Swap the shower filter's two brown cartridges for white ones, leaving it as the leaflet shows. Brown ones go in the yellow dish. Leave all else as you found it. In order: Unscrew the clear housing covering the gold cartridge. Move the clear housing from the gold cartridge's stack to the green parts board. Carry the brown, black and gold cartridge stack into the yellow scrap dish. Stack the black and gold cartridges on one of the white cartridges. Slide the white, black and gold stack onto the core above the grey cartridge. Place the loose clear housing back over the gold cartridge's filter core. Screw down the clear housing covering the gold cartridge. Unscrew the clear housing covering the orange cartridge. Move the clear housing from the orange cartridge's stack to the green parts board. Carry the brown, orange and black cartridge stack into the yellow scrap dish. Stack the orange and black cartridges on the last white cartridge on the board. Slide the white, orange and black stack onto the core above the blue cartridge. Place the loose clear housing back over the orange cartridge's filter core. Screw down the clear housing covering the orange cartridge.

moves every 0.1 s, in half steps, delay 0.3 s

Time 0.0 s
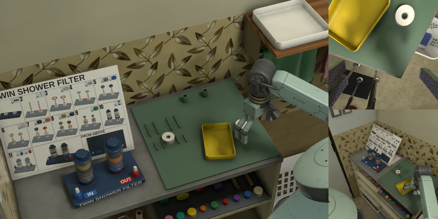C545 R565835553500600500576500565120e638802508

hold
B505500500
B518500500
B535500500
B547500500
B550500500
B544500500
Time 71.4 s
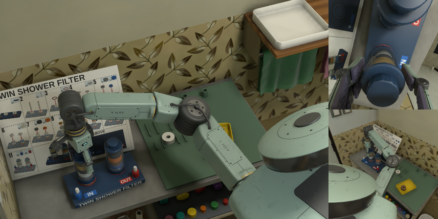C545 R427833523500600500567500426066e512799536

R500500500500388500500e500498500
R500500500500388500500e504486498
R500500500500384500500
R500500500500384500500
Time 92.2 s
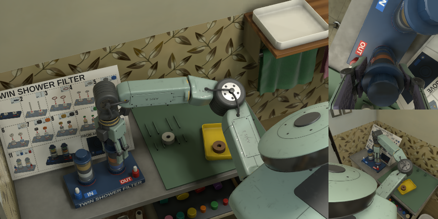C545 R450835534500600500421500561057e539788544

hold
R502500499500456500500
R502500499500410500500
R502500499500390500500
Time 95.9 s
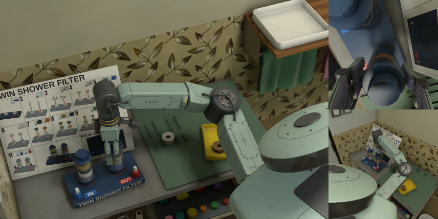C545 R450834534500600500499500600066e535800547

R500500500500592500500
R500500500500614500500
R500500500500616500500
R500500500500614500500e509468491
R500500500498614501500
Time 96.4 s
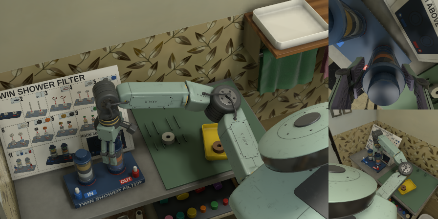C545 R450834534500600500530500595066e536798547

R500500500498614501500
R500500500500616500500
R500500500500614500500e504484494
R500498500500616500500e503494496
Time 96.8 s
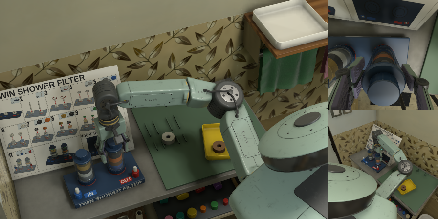C545 R450834534500600500595500532066e538792545

R500500500500616500500e504498498
R500500500500612500500e501504502
R500500500500612500500
R500500500500614500500e501504502
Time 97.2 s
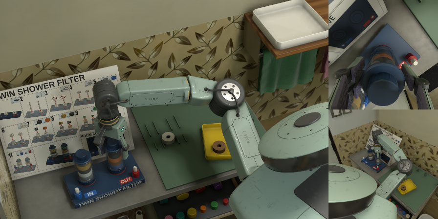C545 R450834534500600500587500450066e538789544

R500500500500614500500
R500500500500614500500e501506502
R500500500500614500500e501504502
R500500500500616500500
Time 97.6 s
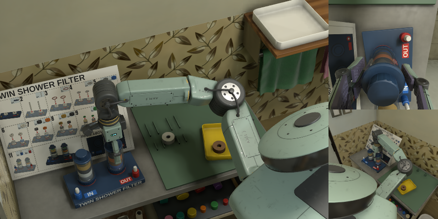C545 R450834534500600500523500403066e539788544

R500500500502616499500e500498500
R500498500502616499500
R500502500500614500500e498512505
R500500500501612502500
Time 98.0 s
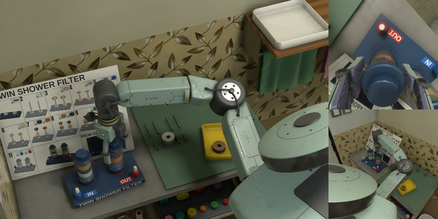C545 R450834534500600499452500412066e539788544

R500502500500612500500e504496498
R500498500500616500500e500502500
R500500500500616500500
R498500501500616500500e498504501
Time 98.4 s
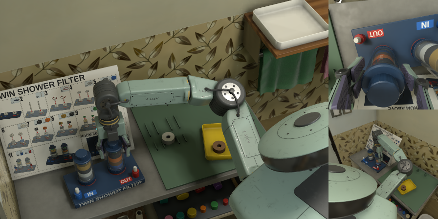C545 R450834534500600500401500486066e539788544

R500498500500616500500e500500500
R500502500500606500481
R500500500500570500500
R502500499500528500500
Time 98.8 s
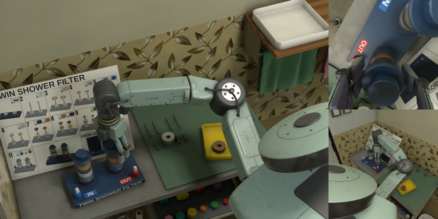C545 R450834534500600500424500565066e539788544

hold
R502500499500500500500
hold
hold
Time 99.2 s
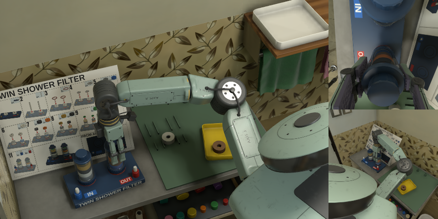C545 R450834534500600500456500590057e539786543

hold
hold
R500500500500454500500
R500500500500408500500
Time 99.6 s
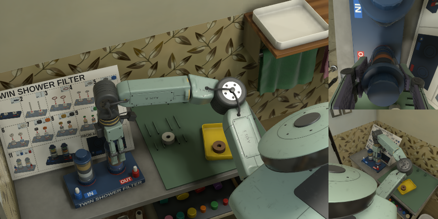C545 R450834534500600500457500590056e539786543

R500500500500390500500
R500500500500386500500
R500500500500388500500e491534513
R500500500500388500500
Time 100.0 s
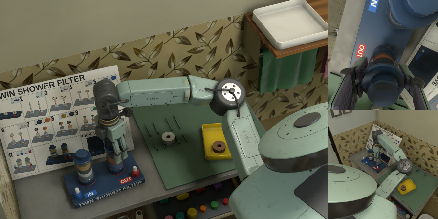C545 R450834534500600500424500565056e539788544

R500500500500386500500
R500500500500386500500
R500500500500390500500
R500500500500388500500e497500499
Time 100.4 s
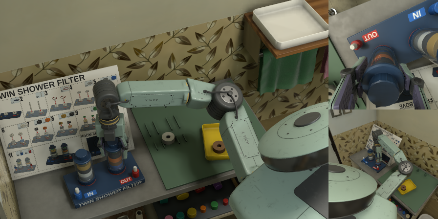C545 R450834534500600500401500489056e537794546

R500500500500388500500
R500500500500388500500e500502500
R500500500500388500500e501492497
R500500500500386500500
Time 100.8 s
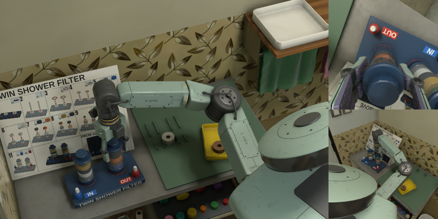C545 R450834534500600500432500427056e536798547

R500500500500386500500e498504501
R499500498500388500500e502494499
R499500498500388500500
R499500498500386500500
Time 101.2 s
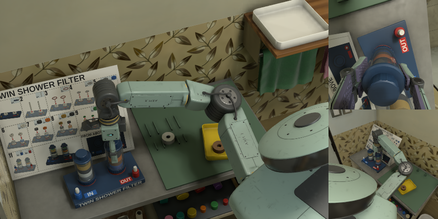C545 R450834534500600500517500401056e536797547

R499500498500386500500e502498499
R499500498500388500500
R499500498500388500500
R499500498500388500500e504494498
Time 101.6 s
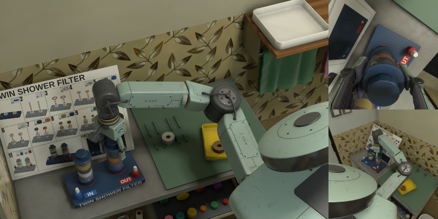C545 R450834534500600500577500437056e536798547

R501500497500388500500
R501500497500386500500e501504502
R502500499500388500500e504492498
R502500499500390500500
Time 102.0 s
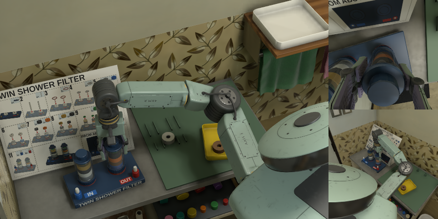C545 R450834534500600500597500523056e536798547

R502500499500388500500
R502500499500394500500
R502500499499420498500
R502500499499456498510
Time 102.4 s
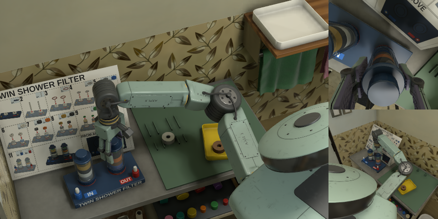C545 R450833534500600500550500587056e536797547

R502500499500480500500
R500500500500492500500
hold
hold
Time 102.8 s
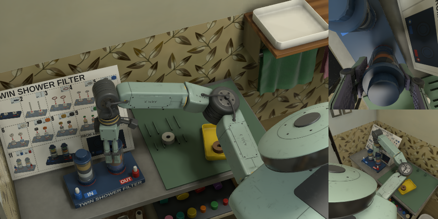C545 R450833534500600500504500600057e535801547

hold
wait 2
R500500500500546500500
R500500500500592500500
R500500500500614500500e510470493
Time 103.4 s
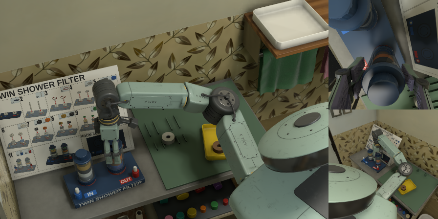C545 R450833534500600500501500600067e535801548

R500500500500614500500
R500500500500612500500
R502500499500616500500
R500498500500616500500
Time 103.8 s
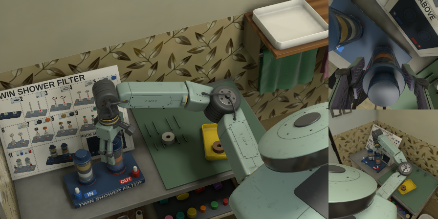C545 R450834534500600500551500586067e536798547

R500500500500614500500
R500500500501614502500
R501500502501616502500e508484494
R500498500498614501500e504494498
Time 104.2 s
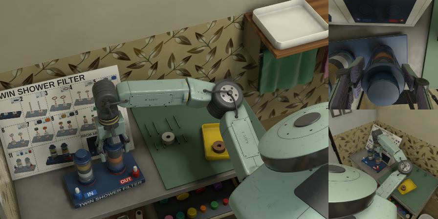C545 R450833534501600500598499521067e537792545

R500500500498612501500e502496499
R500500500500614500500e501502502
R500500500500614500500
R500500500500616500500e498504501
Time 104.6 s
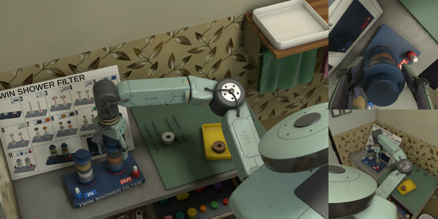C545 R450833534500600500581500442066e539788544

R500500500500614500500
R500500500500614500500e499504503
R500498500500612500500e499504503
R499502498500614500500e497510504
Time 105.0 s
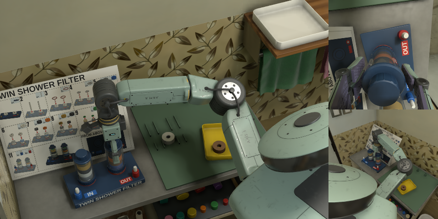C545 R450833534500600500512500401067e539788543

R500502500500614500500e498504501
R500500500500614500500
R500498500500612500500e500498500
R500498500500614500500e500500500
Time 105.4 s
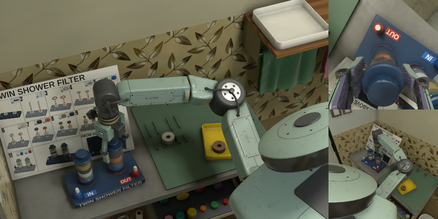C545 R450833534500600500435500424067e539789544

R500502500500614500500e497510504
R501500502502614499500e500500500
R500500500500612500500
R500500500500614500500
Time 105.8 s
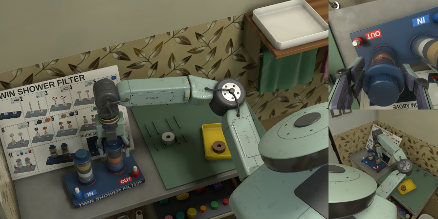C545 R450833533500600500400500497066e539788544

R500500500500608500481e501494497
R500500500500570500500
R500502500500528500500
R500500500500506500500e499506503
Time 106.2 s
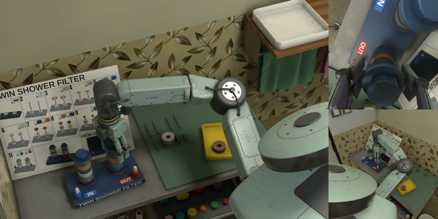C545 R450833534500600500430500572067e539785542

hold
hold
hold
hold
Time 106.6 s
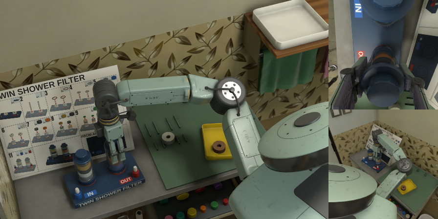C545 R450834534500600500457500590057e539786543

R502498499500454500500
R502498499500408500500
R502498499500388500500
R502498499500386500500
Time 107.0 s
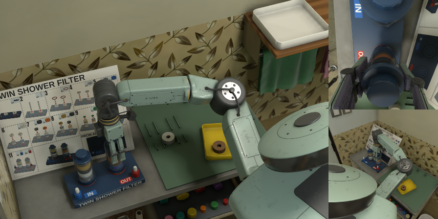C545 R450834534500600500456500590056e539787543

R500498500500388500500
R500498500500390500500
R500498500500388500500
R500498500500390500500
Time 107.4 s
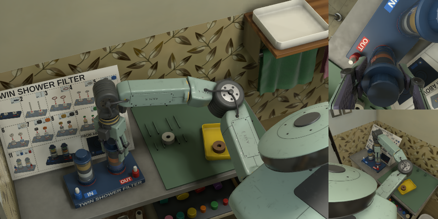C545 R450833534500600500408500538056e538792545

R500498500500388500500e496508502
R500498500500386500500
R500498500500388500500
R500498500500388500500e501492497
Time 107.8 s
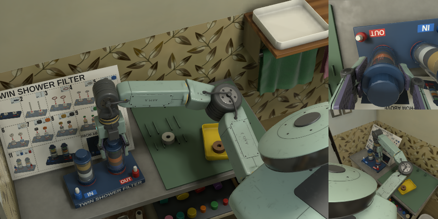C545 R450833534500600500409500460056e536797547

R500498500500388500500
R500498500500390500500
R500498500500388500500e500500500
R500498500500386500500e503488496
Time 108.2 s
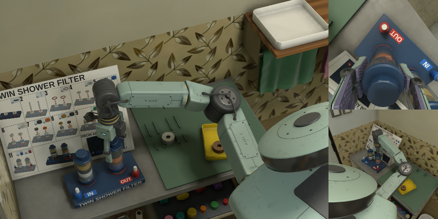C545 R450833534500600500468500405056e536798547

R500498500500386500500
R500498500500388500500e500500500
R500498500500390500500e502494499
R500498500500390500500
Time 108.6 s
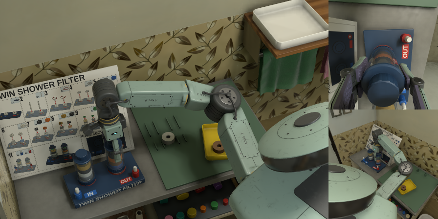C545 R450833534500600500547500412056e536797547

R499498498500386500500e502498499
R499498498500388500500e503492496
R499498498500388500500
R500498500500386500500e500500500
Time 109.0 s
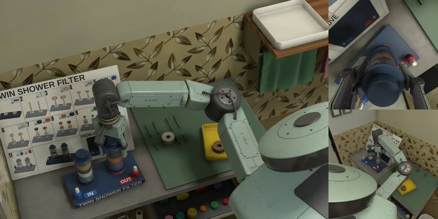C545 R450833534500600500596500473056e536798547

R500498500500390500500e502494499
R499498498500390500500
R499498498500386500500
R499498498500390500500
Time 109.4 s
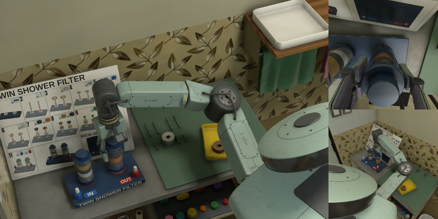C545 R450833534500600500585500552056e536797547

R502498499500420500500
R502498499500452500510
R502498499500478500500
R500500500
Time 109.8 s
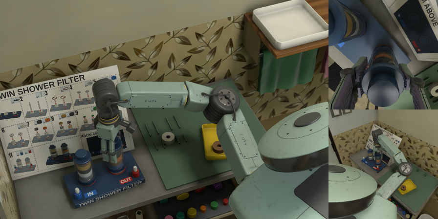C545 R450833534500600500523500597056e535800547

hold
hold
hold
R500500500500542500500
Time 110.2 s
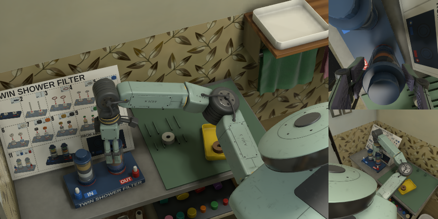C545 R450833534500600500500500600066e535801548

R500500500500584500500
R500500500500604500500
R500500500500606500500
R500500500500606500500
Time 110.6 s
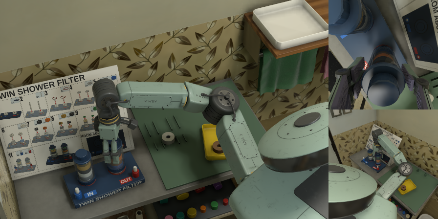C545 R450833534500600500519500598066e535801547

R500500500500604500500e512472492
R500498500498604501500
R500498500500608500500
R500500500500606500500
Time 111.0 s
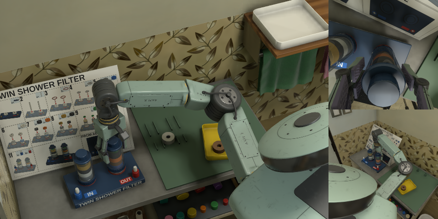C545 R450833534500600501582500557066e536796546

R500500500500604500500
R503500501500604500500
R500500500501606502500e502496499
R500500500501606502500
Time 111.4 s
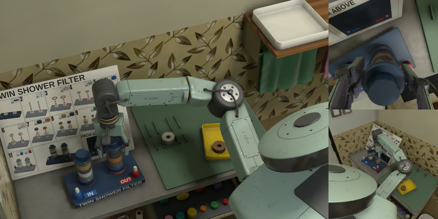C545 R450833534500600500599500484067e538790544

R500500500498598501481e502498499
R500498500500564500500
R499500498500528500500
hold
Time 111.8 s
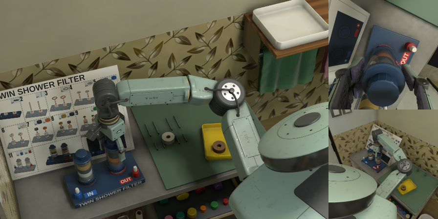C545 R450833534500600500567500426066e539788544

hold
R500500500500452500500
R500500500500406500500
R500500500500386500500
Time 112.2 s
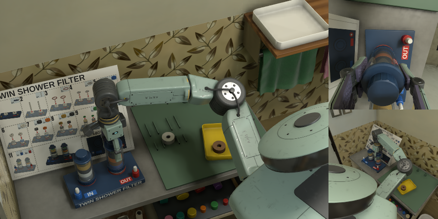C545 R450833534500600500543500410057e539787543

R500500500500386500500
R500502500500386500500
R499502498500386500500
R499502498500386500500
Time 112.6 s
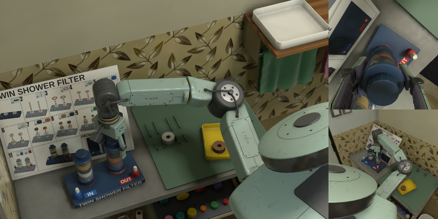C545 R450832534500600500588500453056e538791545

R499502498499386498500e497512504
R500502500499384498500e500500500
R500502500499384498500
R499502498499386498500
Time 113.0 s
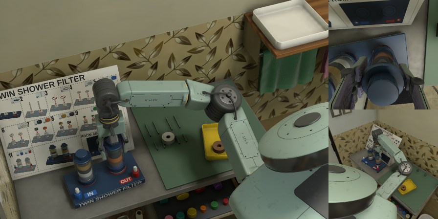C545 R450832534500600501595500532056e536797547

R499502498499392498500e499496498
R502498499499422498500
R502496499500454500500
R500496500500478500500
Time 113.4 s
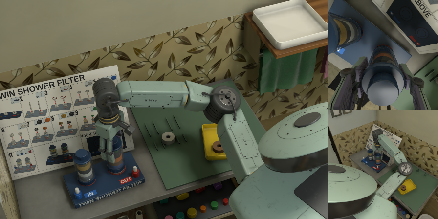C545 R450832534499600500548500588056e535799547

hold
hold
hold
R500492500
